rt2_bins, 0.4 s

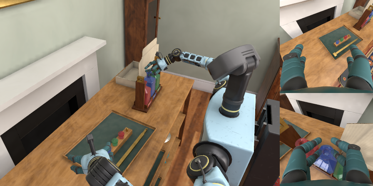R 600 -515 223, 74 41 -53, 48 -88 -1, 21, tips 19 -19 131, 19 19 131, -19 19 131, -19 -19 131. L 468 299 336, 61 -52 -59, -64 -77 1, 112, tips 19 66 131, 19 -66 131, -19 -66 131, -19 66 131. Base. Camera 133 666 937, 33 -75 -58, -91 -42 2

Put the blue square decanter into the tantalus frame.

0 125 128 115 128 128 128 206 128 128 128 128 128 128 128 128 128 128 128 128 128 128 128 128 128 128 0 128 128 128 128 128 128 128 128 128 128 128 128 128 128 128
